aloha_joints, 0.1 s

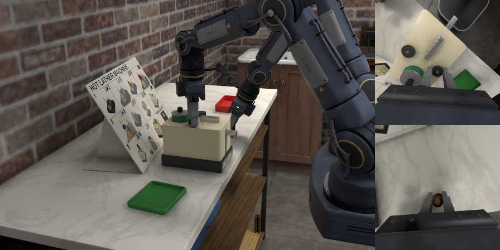R joints -24 30 -33 121 -30 8 28, 475 -248 33, 42 -4 -91, -11 -99 0, 23. L joints -33 42 -13 76 -10 70 -121, 515 35 152, 0 0 -100, -53 85 0, 26. Torso joints 511. Base. Camera 132 1123 555, 32 -88 -34, -94 -34 -3
[-0.585, 0.737, -0.233, 1.330, -0.176, 1.226, -2.109, 0.23, -0.413, 0.519, -0.584, 2.104, -0.515, 0.131, 0.483, 0.21, 0.511, 0.000, 0.000, 0.000]

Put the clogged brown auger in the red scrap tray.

[-0.528, 0.732, -0.143, 1.329, -0.236, 1.234, -2.550, 0.33, -0.410, 0.521, -0.582, 2.104, -0.515, 0.130, 0.483, 0.00, 0.511, 0.000, 0.000, 0.000]
